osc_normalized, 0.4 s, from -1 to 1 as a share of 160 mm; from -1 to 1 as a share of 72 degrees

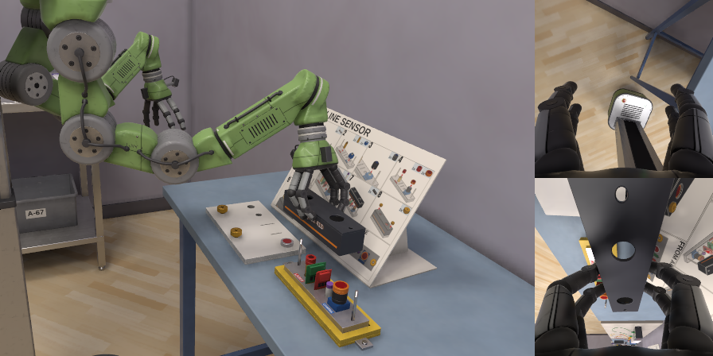R 503 -419 129, 0 -37 -93, 100 1 0, 51, tips 19 -33 146, 18 34 146, -18 34 146, -18 -33 146. L 406 337 107, 19 -10 -98, 28 -95 15, 126, tips 18 74 147, 18 -74 147, -18 -74 147, -18 74 147. Base. Camera -91 -1220 598, 46 80 -38, 88 -47 6

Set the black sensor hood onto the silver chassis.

[-0.220, -0.528, 0.145, 0.002, -0.005, -0.030, 0.42, 0.000, 0.000, 0.000, 0.000, 0.000, 0.000, 0.000, 0.000, 0.000, 0.000, 0.000, 0.000, 0.000, -0.003, 0.001, 0.000, 0.000, 0.000, -1.00, 0.000, 0.000, 0.000, 0.000, 0.000, 0.000, 0.000, 0.000, 0.000, 0.000, 0.000, 0.000, 0.000, 0.000, 0.000]
